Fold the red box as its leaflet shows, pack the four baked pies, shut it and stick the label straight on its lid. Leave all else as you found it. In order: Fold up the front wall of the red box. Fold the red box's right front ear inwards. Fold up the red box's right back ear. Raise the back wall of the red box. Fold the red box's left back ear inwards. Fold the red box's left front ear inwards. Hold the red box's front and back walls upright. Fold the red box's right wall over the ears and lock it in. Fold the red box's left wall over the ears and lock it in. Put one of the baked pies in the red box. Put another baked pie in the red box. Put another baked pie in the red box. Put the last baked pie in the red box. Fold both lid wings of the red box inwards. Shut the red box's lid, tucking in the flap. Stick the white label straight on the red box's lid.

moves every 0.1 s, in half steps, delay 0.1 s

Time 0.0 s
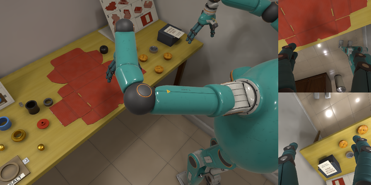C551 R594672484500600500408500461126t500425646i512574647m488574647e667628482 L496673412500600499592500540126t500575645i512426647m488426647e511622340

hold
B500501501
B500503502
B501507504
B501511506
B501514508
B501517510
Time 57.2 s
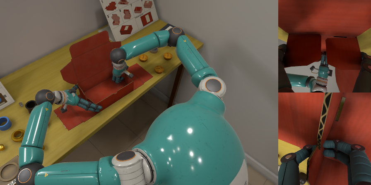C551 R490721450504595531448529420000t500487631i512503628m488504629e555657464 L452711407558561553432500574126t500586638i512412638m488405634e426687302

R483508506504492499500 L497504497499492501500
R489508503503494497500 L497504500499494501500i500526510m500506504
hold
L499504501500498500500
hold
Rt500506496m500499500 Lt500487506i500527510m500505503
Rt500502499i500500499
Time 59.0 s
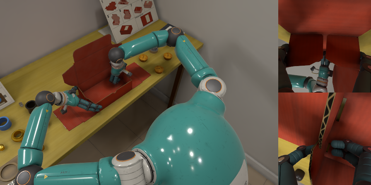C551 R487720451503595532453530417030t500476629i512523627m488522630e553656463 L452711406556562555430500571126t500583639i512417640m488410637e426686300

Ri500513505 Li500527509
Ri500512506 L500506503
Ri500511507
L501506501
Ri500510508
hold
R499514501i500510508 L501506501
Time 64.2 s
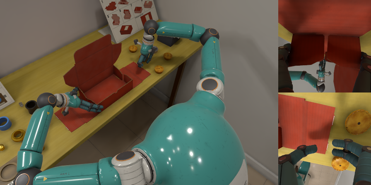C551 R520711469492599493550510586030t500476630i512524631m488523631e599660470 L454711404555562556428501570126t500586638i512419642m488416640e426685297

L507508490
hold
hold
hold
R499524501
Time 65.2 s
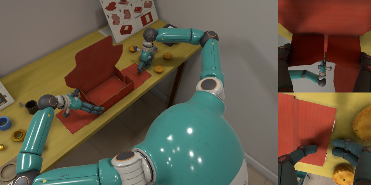C551 R520722468493599493549510586030t500476630i512523631m488523630e600664471 L455711402555562556428501570126t500586638i512419642m488416640e426685295

R487508487
R486508486m500500502
R490508490i500500501
Ri500498501m500500502
Rm500500502
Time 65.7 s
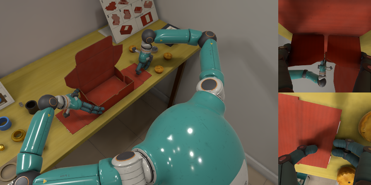C551 R518722466493600494550509586031t500476630i512526630m488523630e598665471 L455711402555562556428501570126t500586638i512419642m488416640e426685295

Ri500496501
R496508496500496503500m500500502e504492499
R499504496511492520500i500495501e535486493
R499500496527488538500m500500502
R499498496532496547500i500494499
R493494499531510548500i500493498m500502503
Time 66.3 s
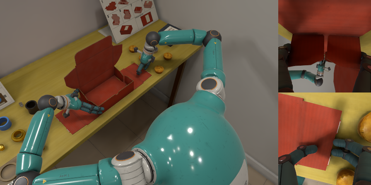C551 R518722466479598504545506589031t500476629i512526633m488522630e605662470 L455711402555561556428501569126t500586638i512419642m488416640e426684295

R487494499520528548500i500494497
R484492499503546545500i500500499m500502502
R489490500479558535500i500502500
R492490503456560524500i500503500
R490492504438552500500m500496500
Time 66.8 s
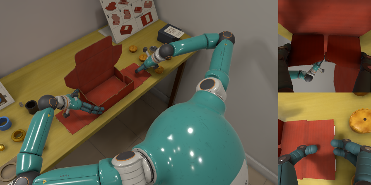C551 R516719467450583526563514576030t500476630i512520630m488527632e618660466 L455711402555562556428501569126t500586638i512419642m488416640e426684295

R487494504428538478500m500493498
R483490497429516460500m500491498
R480482486438490457500m500489497e402518526
R475476466460458486500m500487496e433514515
R473474456483444517500m500484495
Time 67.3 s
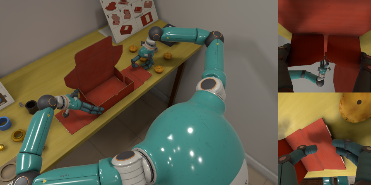C551 R514716467475596486589528536035t500476630i512523630m488533634e603663470 L455711401555562556429501570126t500585638i512418642m488415639e426684295

R479484465494462520500m500481495
R483494477497486511500m500475494 Lt500477509i500519507m500509504
R486504483m500473492
Rm500471492
Rm500471492
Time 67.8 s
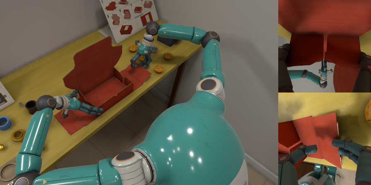C551 R512712463474593473573537557036t500476630i512523630m488536632e602665471 L454711401555562556429500570126t500584639i512417641m488414638e426685295

R486506486m500470491
Ri500503502m500469491 L513506507
Rm500468490
Ri500505503
Ri500507504m500468490
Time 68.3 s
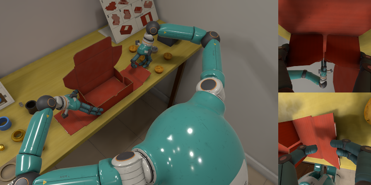C551 R513712463474593474573537557032t500476630i512519628m488532631e602665471 L454711401555562556428500570126t500583639i512416641m488414638e426685294

Rm500467489
Ri500509505m500465488
R486508491497524508500i500510505
R490510499499550513500i500511506m500466487
R492510503489558506500i500512506m500469487
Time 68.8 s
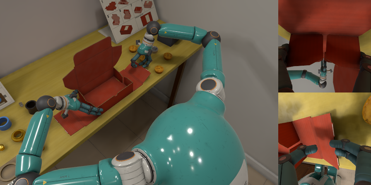C551 R513712464471593476576537553030t500476630i512518628m488528631e604664470 L454711401555562556428500570126t500583639i512416640m488413638e426685294

R490510507476552496500i500506503
R497500514466530497500i500497498m500490494
R500490506459506507500i500495497m500494497
R497482500462496518500t500504498i500495497m500496497
R493478493469496525500m500499499
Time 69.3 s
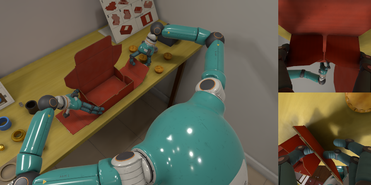C551 R512712465462586467588545516025t500473631i512526632m488504624e607665469 L455711402554562557428500569126t500583639i512416641m488414638e426685295

R489478489477496528500t500505498m500501500
R489480486486494528500m500504502
R489486483498486524500t500504499m500505502
R490494482511480520500m500506503
R492500486513484513500t500500501m500507503
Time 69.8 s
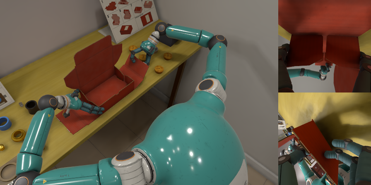C551 R509706462446568449573567513021t500477629i512523630m488507624e612668469 L455711402555562557428500570126t500583639i512416641m488414638e426685295

Rt500498501m500508504
R499500499m500509504
Rm500510504
Rm500509503
Rm500507502
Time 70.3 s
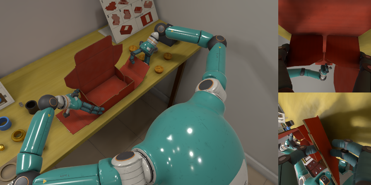C551 R508706460446567449568571521028t500477630i512523630m488520630e611669469 L455711402555562556428500570126t500583639i512416641m488414638e426685295

hold
hold
Rm500499500
R499502496506496500500t500498500i500501500m500500499 Lt500483507i500518507m500506503
R497504486524482502500m500499499e493488501 Lt500487506i500515506m500503502
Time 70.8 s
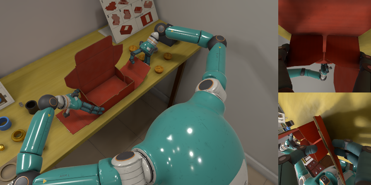C551 R508706460446567449568570521032t500476630i512523630m488528632e611669469 L455711402555562556429500570126t500583640i512416641m488414638e426685295

R494506477540470503500 Lt500489505i500513505m500502501
R492502472542468506500i500501500m500498499 Lt500491505i500511505m500501501
R489492469534476509500m500497499 Lt500492504m500501501
R483470469516490513500m500497499 Lt500493504i500510505
R477460469499500513500t500493500i500507500m500505500 Li500509505
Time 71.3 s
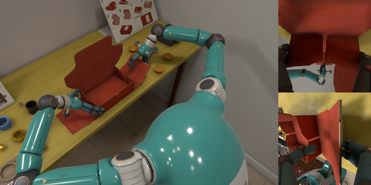C551 R507706454453579460556562555035t500474630i512526631m488527631e608666469 L455711402555562556428500570126t500584639i512415640m488412637e426685295

R473460467493504513500t500491503i500512505m500511505 Lt500494503i500509504
R469462463493504513500i500513505m500512505 Lm500502501
R468468462493504513500i500510505m500509505 Lm500501501
R465472459489504517500t500498501i500504502 Lt500495503
R466476460482506524500i500498499 Li500508504
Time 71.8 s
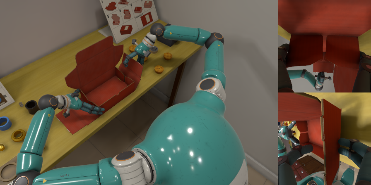C551 R499696445443571459549570552056t500466632i512538636m488539635e606666470 L455711402555562556429500570126t500584639i512415640m488412637e426685295

R470480465474506528500i500495499m500498501 Lm500502501
R477486474470502530500t500499501i500494499m500496500
R485494482472500528500i500494499m500494500 Lm500504502
R487508487477500523500i500493499m500493500
R490518490483500517500t500503496i500496500m500495501
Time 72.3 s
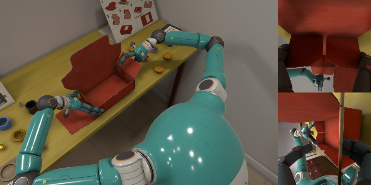C551 R493690438428546449532588534058t500464634i512539635m488541634e609672469 L454711401555562556429500570126t500585639i512415640m488409636e426684295

R494524497i500498501e508522497
R500526503t500503496
R506528509
R510530510t500501500
R508532509501502499500t500498504i500497499m500496499
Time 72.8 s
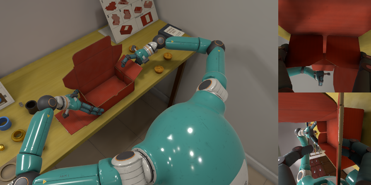C551 R494695439425538446526592528052t500468629i512536635m488537633e612677468 L455711401555562556429500570126t500585639i512415640m488411636e426684295

R504530507504502496500t500500503i500495499m500494498
R501520504t500503501i500494498m500493497
Rt500505499
Ri500497498
Rt500503498i500498498m500497499
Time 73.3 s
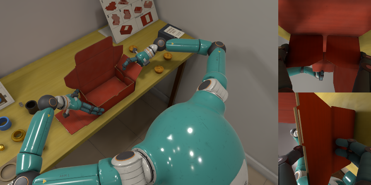C551 R495700441425540447528591530044t500469632i512531634m488530631e614678468 L455711402555562556429500570126t500585639i512415640m488411637e426684295

R503500503501500499500
R514500511504500496500t500498501i500502501m500501502 Lt500494503i500507503m500503502
R523498517507502493500t500494504i500506504m500505506
R527498521510502490500t500492504i500507504m500506505
R524496521513500487500t500493504i500506503m500506505
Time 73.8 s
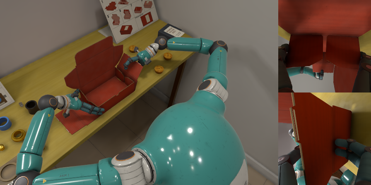C551 R497700442426543448530590532042t500471631i512530633m488530631e616675467 L455711402555562556429500570126t500585639i512415640m488411637e426684295

R521494521516500485500m500504503
R517486517517500483500i500501501m500503503
R508474506517500483500m500500501
R494466494513500487500t500499500m500499499
R480468480
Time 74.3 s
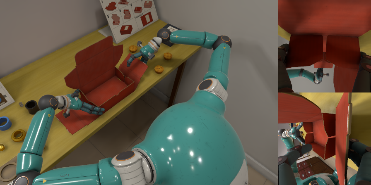C551 R503697447434561456543579545058t500463636i512537637m488538638e616667467 L455711402555562556429500570126t500585639i512415640m488411637e426684295

R470474470499500501500
R468480465491500506500m500499499
R468486467487500513500m500498499 Lt500495503i500507504m500504503
R473492473480500520500
R479496479476500524500
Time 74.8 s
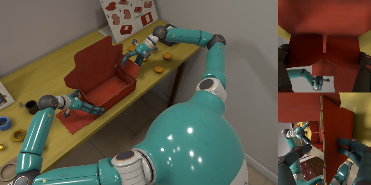C551 R496690440432558455541581543058t500462636i512537637m488538637e609668469 L455711402555562556429500570126t500585639i512415640m488411637e426684295

R480502480476500524500m500496500
R483506483480500520500
R489506489m500496502
hold
R497502497499500501500
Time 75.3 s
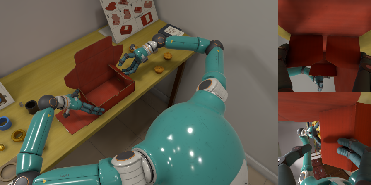C551 R492690436424538447527592528056t500462636i512537637m488535635e610677469 L455711402555562556429500570126t500586639i512415640m488411637e426684295

Rm500501502
R499504499t500504496i500495494m500497495
R499510499t500505494m500498495
R500514500t500505495i500496495
R501514501i500496498m500497499
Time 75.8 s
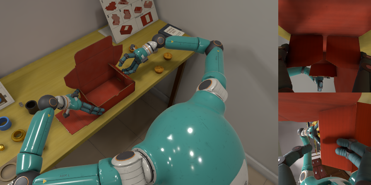C551 R492690435424537447526593527049t500465632i512532633m488531632e610677469 L455711402555562556429500570126t500586639i512415640m488411637e426684295

R501514504
R501514504t500501500
R503516506t500502500e507502499
R508520511t500499501m500503501e511500497 Li500506503
R513526516t500503500i500499500m500505502
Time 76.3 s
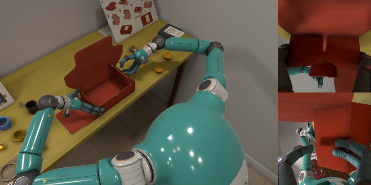C551 R492693436424537446526593527041t500468630i512529631m488524629e611678469 L455711402555562556429500570126t500586639i512415640m488411637e426685295

R515526516m500506502
R514528514501500499500m500507503
R508528511504500496500m500506503
R504526507504500496500
Rm500499500
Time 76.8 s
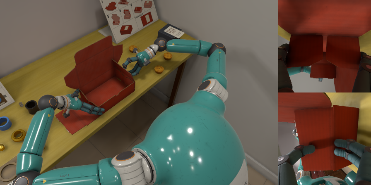C551 R496699440425539447527592528040t500471630i512528631m488529631e614680468 L455711402555562556429500570126t500586639i512415640m488411637e426685295

hold
Rm500498499
hold
R499504499507500493500i500499500m500499499
R496512493523500477500t500503499i500497499m500497499
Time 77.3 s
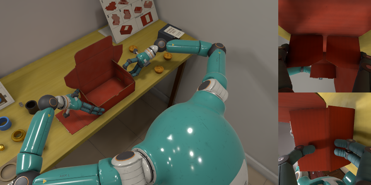C551 R496701440425540447529591529040t500471629i512528631m488528631e614680467 L455711402555562556429500570126t500586639i512415640m488411637e426685295

R493516490535500465500t500505499i500496499m500496499
R493518490540500461500t500505499i500496499m500496499
R494520491541500459500t500503500
R496524496543500458500t500504500i500498499m500497499
R497526497544500456500i500498500
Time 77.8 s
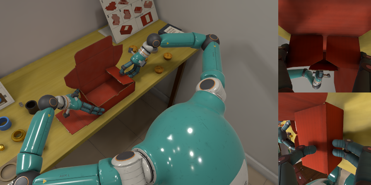C551 R495705438444576467553563556033t500474628i512524630m488524630e603669471 L455711402555562556429500570126t500586639i512415640m488411637e426685295

R497528497543500458500
R497534500541502459500t500501501i500500501m500500501
R499540501540502463500t500500502
R496542507535500470500
R491542514530500479500
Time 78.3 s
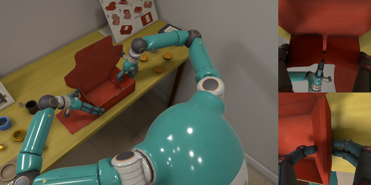C551 R495713439475597501568517571030t500476628i512523630m488523630e578664471 L455711402555562556429500570126t500586639i512415640m488411637e426685295

R489538517526502486500t500500502
R491534517521502490500t500501502
R493526513517500494500e477496494
Re487494496
hold
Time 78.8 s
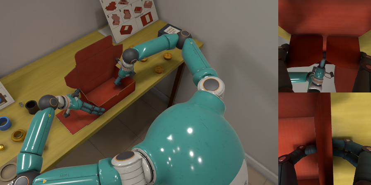C551 R493721443485597520569495572030t500476630i512523630m488523630e566665469 L456711402555562556429500570126t500586639i512415640m488411637e426685295

R501502501 Lt500491505i500507504m500506503
hold
Ri500495501m500496501
hold
Ri500495500m500495500
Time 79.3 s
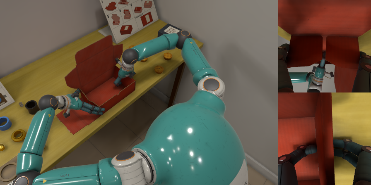C551 R493721443485597520569495572029t500476630i512522631m488522630e566665469 L456711402555562556429500570126t500585640i512415641m488412638e426685295

Rt500499500i500494500m500495500
Ri500494500m500495500
Ri500495500m500495500
Ri500494500m500495500
Ri500500499m500495500
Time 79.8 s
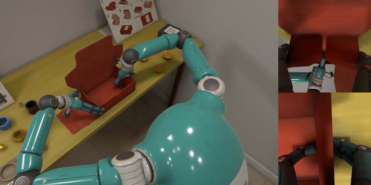C551 R493721443485597520569495572021t500475629i512514631m488514631e566665469 L456711402555562556429500570126t500585640i512415641m488412638e426685295

Rt500504499i500498498m500499499
Rt500512495i500493495m500494496
Rt500518492i500487493m500489493
Rt500518490i500485491m500486491
Rt500512494i500487493m500488493
Rt500511496i500485494m500486494
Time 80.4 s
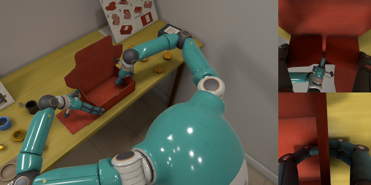C551 R493722444486597520569495572006t500486625i512509628m488510628e567665469 L455711402555562556429500570126t500585640i512415640m488412637e426685295

Ri500485493m500486493
Rt500512495i500484492m500485492
Rt500513493i500483490m500484490
R497498500496498507500
R496498501491498511500
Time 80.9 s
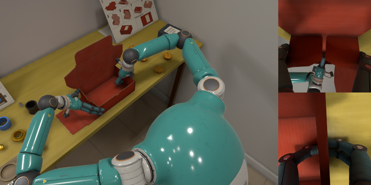C551 R493721444485597520569495572004t500487627i512508630m488508630e567665469 L455711402555562556429500570126t500585640i512415641m488412638e426685295

R497498503490500513500
R497498503490500513500
R497496503491498514500
R500496503493498513500
R499496501 Lt500493504m500506503
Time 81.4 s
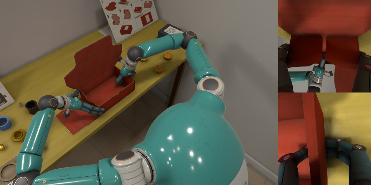C551 R493721444475596512568509573004t500486628i512507631m488508630e574666471 L455711402555562557428500570126t500585640i512415641m488412638e426685295

hold
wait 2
Rt500513491i500486491m500487492 L501504501t500495502i500504502m500503501
Rt500510494i500489493m500489494 L503504503499500499500t500499500i500501500m500501500
Rt500508495i500491494m500491495 L503502506499498499500t500501499i500499499m500499499
Rt500506496i500492495m500493496 L503502506500498500500t500503498i500498498m500497498
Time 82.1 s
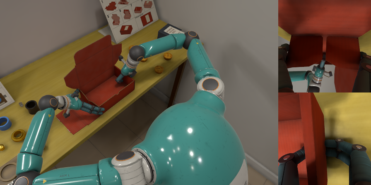C551 R492721445472595511568511573005t500486629i512507631m488508630e576666471 L455711402554562557428500569126t500586638i512414640m488412637e426685295

Rt500505497i500493495 L503500506500496500500t500504498i500497498m500496498
Rt500504497 L504500504t500507495i500492494m500493497
R500502497504500493500t500504498i500494496m500494497 Lt500515487i500482487m500488493
R500504497511500486500 L500500500t500515485m500488492
R499506499514500483500t500504498i500495497m500495497 L486494486500502500500t500510490i500491493m500491493
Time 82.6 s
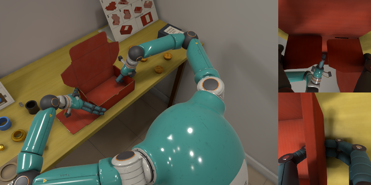C551 R492721444475596513568507573005t500485629i512507630m488507630e575666471 L456712403553562558426500568126t500598630i512401631m488400630e426685295

R499506499516502482500 L472488472500504500500t500502498i500499499m500498498
R500508497514502480500t500503499m500496498 L468486465500504500500t500501499m500502501
R500508497511500483500t500502499i500496498m500497498 L466486463500504500500m500502502
R500504497501500496500t500501500i500498499m500499499 L463482460499510507500
R500502497491500506500t500499500i500501500m500501500 L459474459499516518500
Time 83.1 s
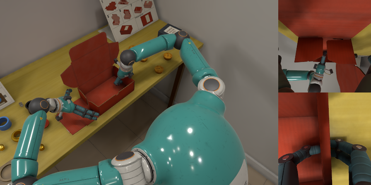C551 R492722444489596525568489572005t500485628i512507630m488507630e564665468 L448708395555562555429500571126t500601626i512398629m488397628e427682290

R501500499491500508500t500498500i500502500m500502500 L458464455500524534500
Rt500496500i500503500m500503500 L454456450498530547500
Rt500496501i500504500m500504500 L451452447497534554500
Rt500488502i500516500m500516500 L455454452496532549500
Rt500484501i500519500m500517500 L473472470497520531500
